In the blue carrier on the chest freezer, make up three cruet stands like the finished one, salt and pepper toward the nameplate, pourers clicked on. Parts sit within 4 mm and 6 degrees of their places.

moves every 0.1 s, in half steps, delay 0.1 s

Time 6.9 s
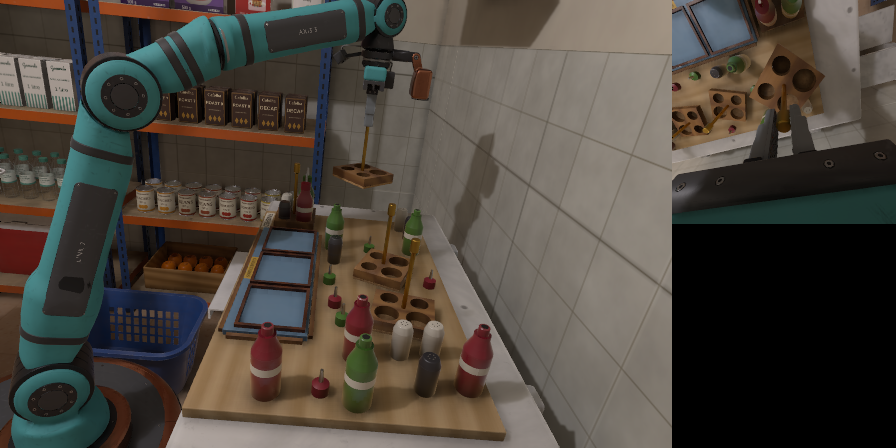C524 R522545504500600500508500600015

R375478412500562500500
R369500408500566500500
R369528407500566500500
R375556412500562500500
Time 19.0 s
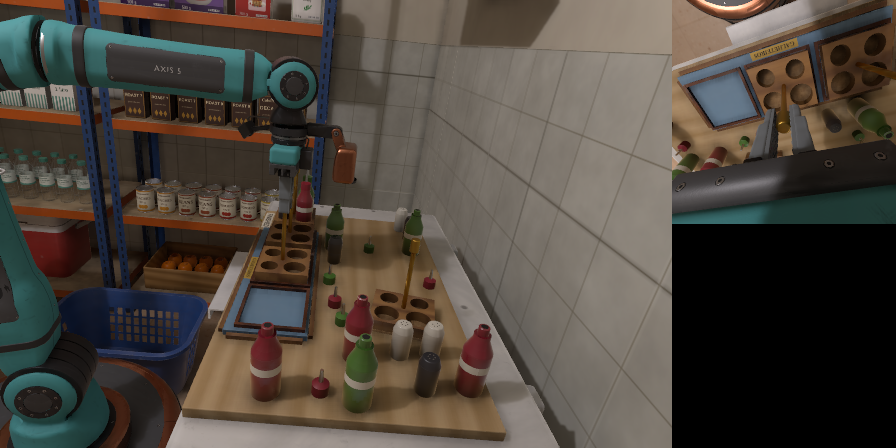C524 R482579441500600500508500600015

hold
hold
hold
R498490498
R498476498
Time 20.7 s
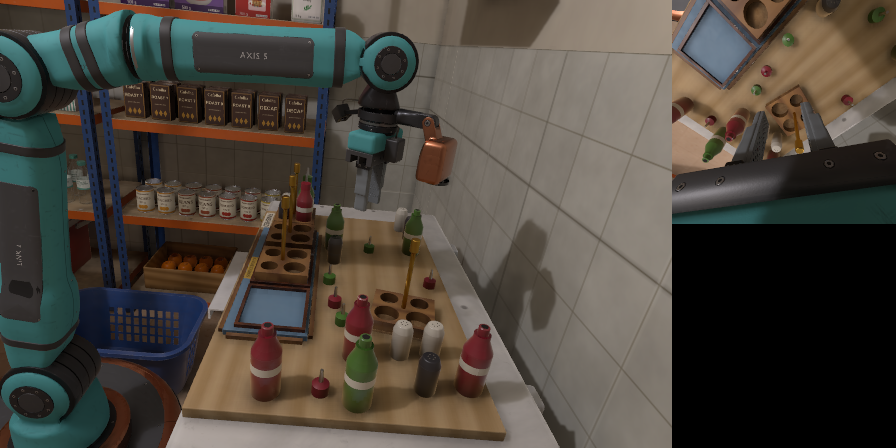C524 R521566421500600500556500583040

R607520442499540498500
R573526460500528500500
R539524477500516500500
R515514490
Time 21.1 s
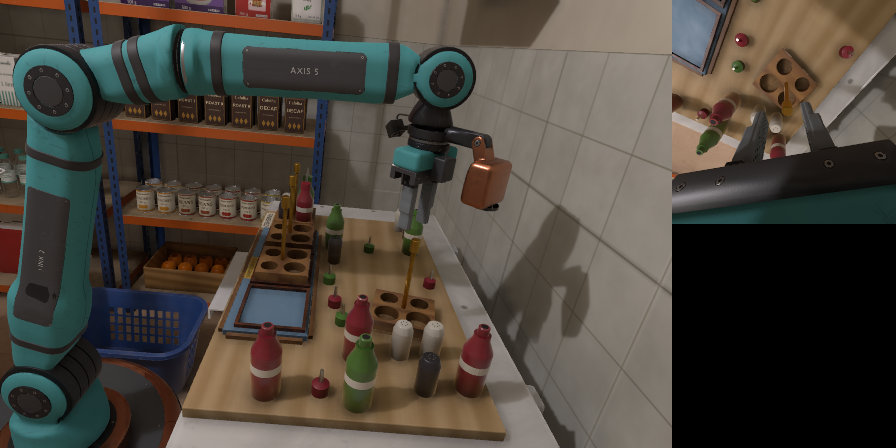C524 R537569412499600500571500570040

hold
R500502500
hold
hold
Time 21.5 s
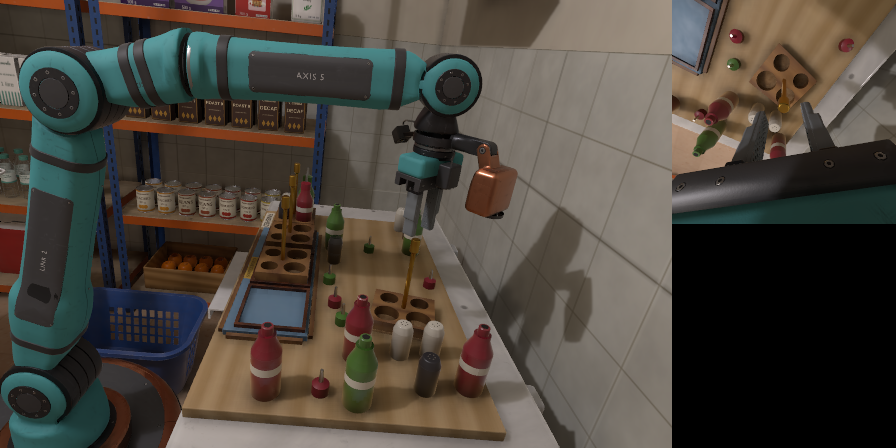C524 R540571411499600500574500568040

R499512501
R499526501
R499542501
R499546501
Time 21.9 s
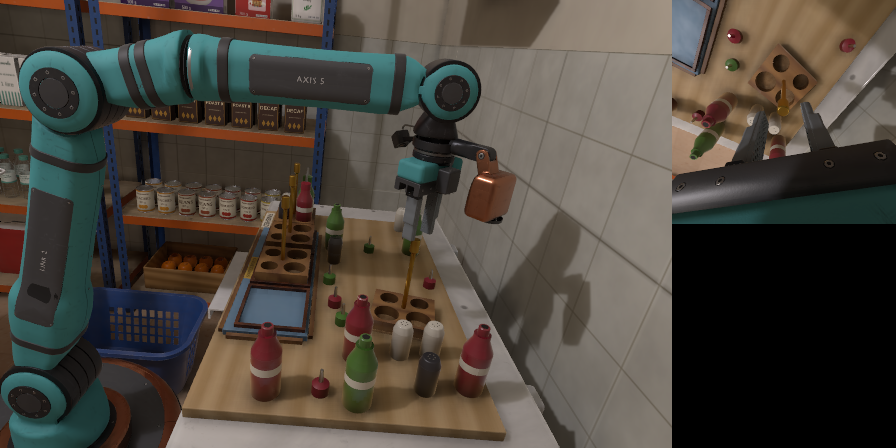C524 R540574411499600500573500568040

R497542500
R497532500
R497520500
hold
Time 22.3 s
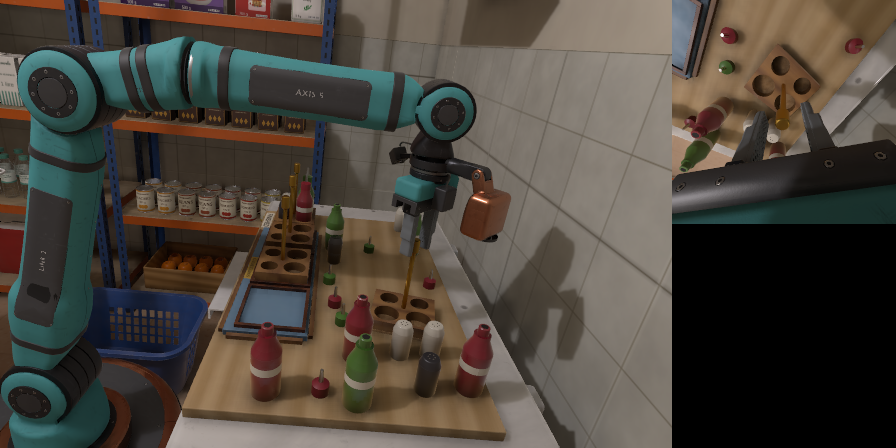C524 R540580411499600500573500568040

hold
R499498499499500499468
hold
hold
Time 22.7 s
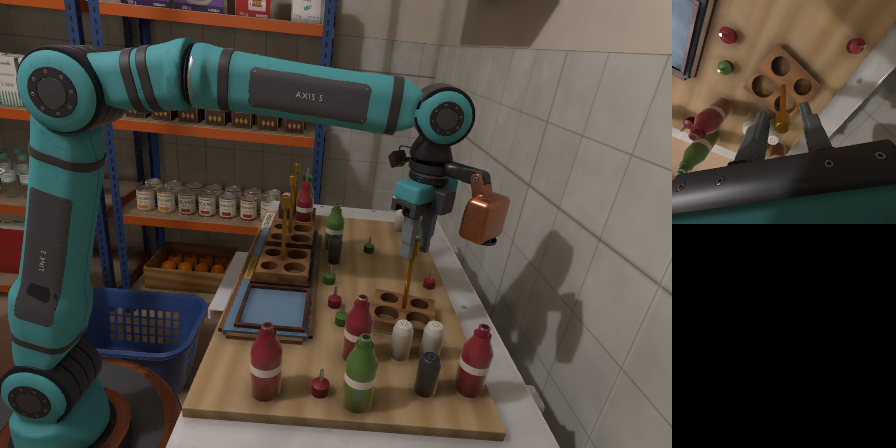C524 R540581411500600500573500568025

R499498501
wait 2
R494486500501498499500
R489470500501492499500
R470442497501478499500
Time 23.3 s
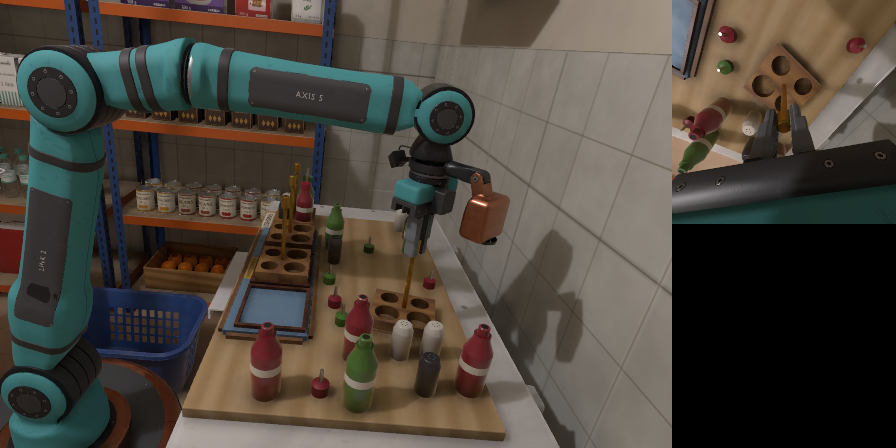C524 R540581411500600499573501568015

R449422496500458500500
R422420495500436500500
R405430495500420500500
R393456496500410500500
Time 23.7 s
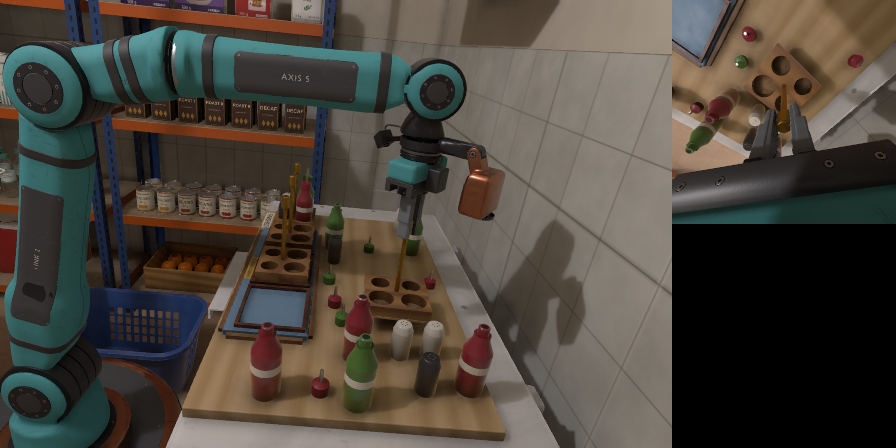C524 R535573411500600500563500578015

R389476493500408500500
R388490493500406500500
R387494493500406500500
R389496494500404500500
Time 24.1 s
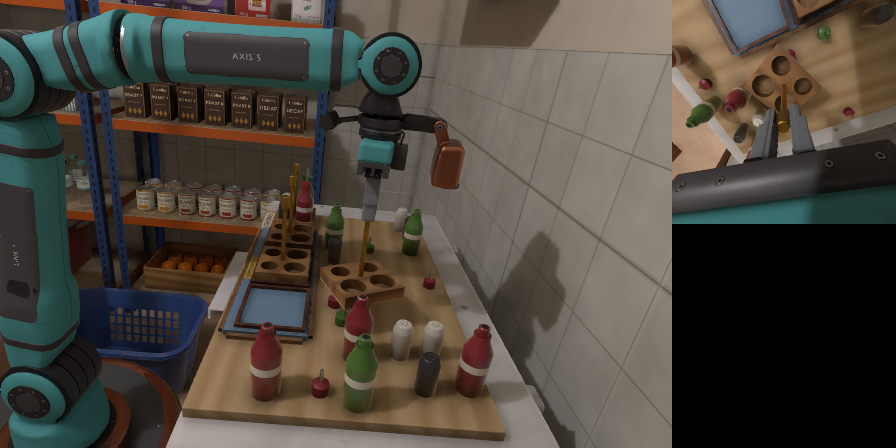C524 R518566410500600500518500598015

R388498493500404500500
R388500494500404500500
R389506493500406500500
R399522495500414500500
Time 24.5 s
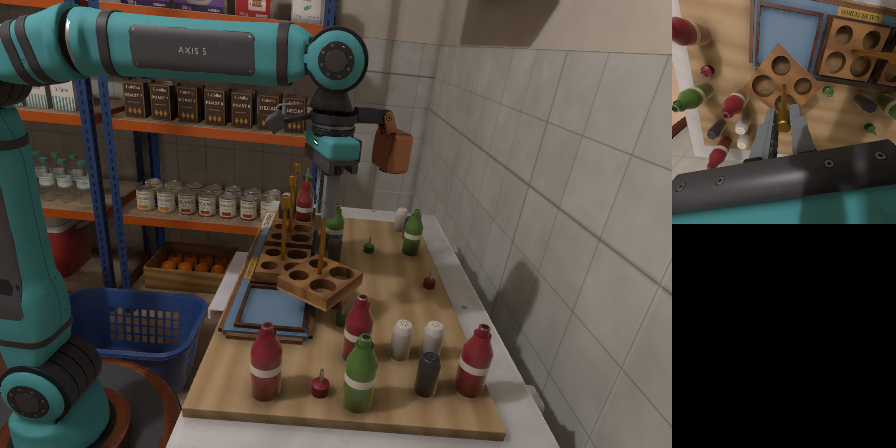C524 R500566409500600500464500593015

R413540494502426501500
R439544496502448501500
R462538498500468500500
R482522500
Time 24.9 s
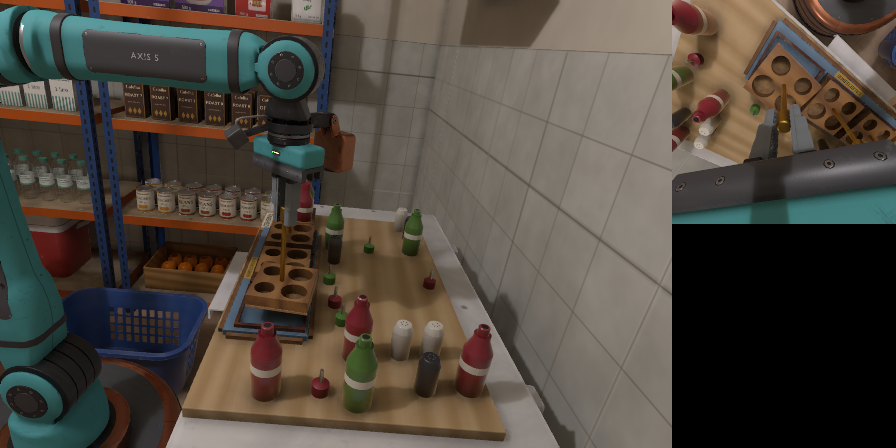C524 R484570408501600500425500567015

R491510502500494500500
R496502501
R497498500
hold
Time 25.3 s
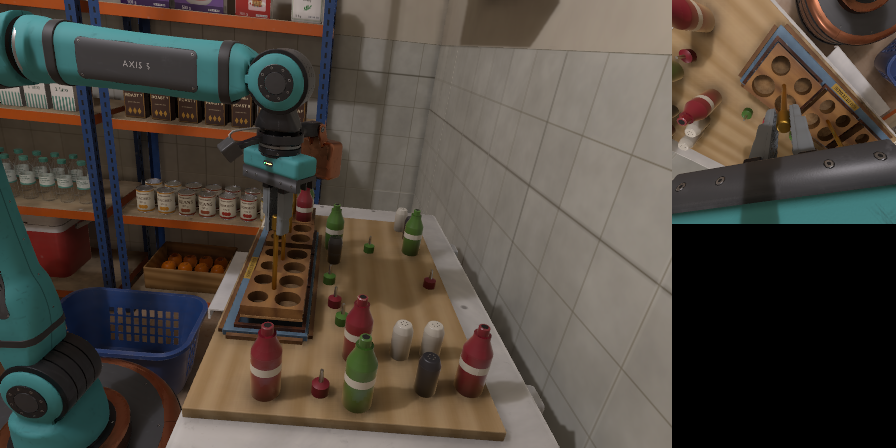C524 R481575408500600500419500559015

hold
R497498500
R496502498
R496506498
R498508497
